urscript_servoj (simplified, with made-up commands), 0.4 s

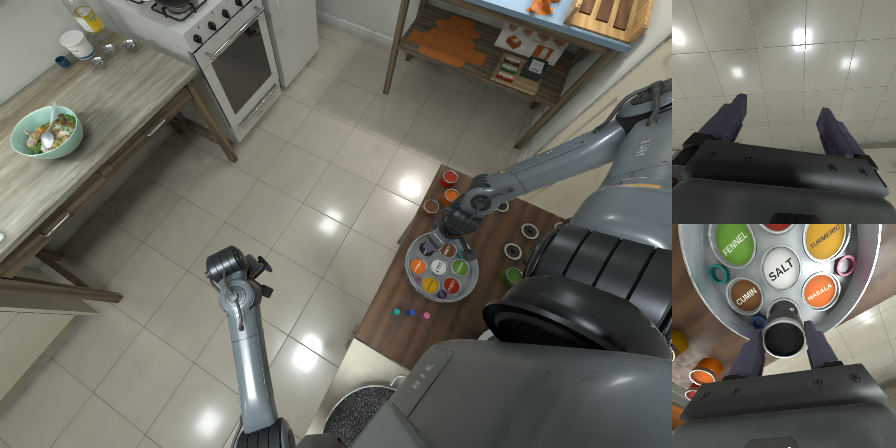R joints -35 88 -31 116 -26 -26 111, 147 -448 91, 0 0 -100, 19 98 0, 53. L joints 13 -6 -29 81 13 -95 17, 462 33 124, 0 0 -100, 0 100 0, 94. Torso joints 669. Base. Camera 199 -40 916, 25 -26 -93, -72 -69 0
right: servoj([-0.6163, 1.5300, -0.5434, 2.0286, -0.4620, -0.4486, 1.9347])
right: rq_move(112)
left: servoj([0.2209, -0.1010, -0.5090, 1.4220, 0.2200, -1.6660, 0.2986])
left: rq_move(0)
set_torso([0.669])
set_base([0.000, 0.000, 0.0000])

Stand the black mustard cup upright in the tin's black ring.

right: servoj([-0.5889, 1.4371, -0.5396, 1.9572, -0.4929, -0.4560, 1.8661])
right: rq_move(128)
left: servoj([0.2215, -0.1017, -0.5088, 1.4208, 0.2200, -1.6654, 0.2986])
set_base([0.000, 0.000, 0.0002])
